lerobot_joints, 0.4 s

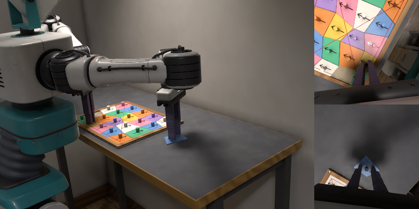R joints 96 69 -102 122 -91 84 -55, 374 -299 21, 0 0 -100, -95 -31 0, 32. L joints 103 21 -106 129 -87 74 -137, 279 51 26, 0 0 -100, -89 -45 0, 11. Torso joints 329. Base. Camera -442 -1071 515, 66 68 -33, 70 -71 -8
{"right_j1.pos": 96.3, "right_j2.pos": 69.2, "right_j3.pos": -102.0, "right_j4.pos": 122.2, "right_j5.pos": -91.3, "right_j6.pos": 83.8, "right_j7.pos": -55.3, "right_grip.pos": 25, "left_j1.pos": 103.4, "left_j2.pos": 20.8, "left_j3.pos": -105.7, "left_j4.pos": 129.2, "left_j5.pos": -86.9, "left_j6.pos": 73.8, "left_j7.pos": -137.0, "left_grip.pos": 9, "t1.pos": 329.0, "forward.pos": 0.0, "left.pos": 0.0, "turn_left.pos": 0.0}

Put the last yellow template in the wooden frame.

{"right_j1.pos": 96.0, "right_j2.pos": 69.2, "right_j3.pos": -102.1, "right_j4.pos": 122.2, "right_j5.pos": -91.7, "right_j6.pos": 83.5, "right_j7.pos": -55.2, "right_grip.pos": 0, "left_j1.pos": 103.3, "left_j2.pos": 21.1, "left_j3.pos": -105.9, "left_j4.pos": 129.3, "left_j5.pos": -87.2, "left_j6.pos": 73.7, "left_j7.pos": -137.2, "left_grip.pos": 25, "t1.pos": 328.9, "forward.pos": 0.1, "left.pos": -0.1, "turn_left.pos": 0.0}
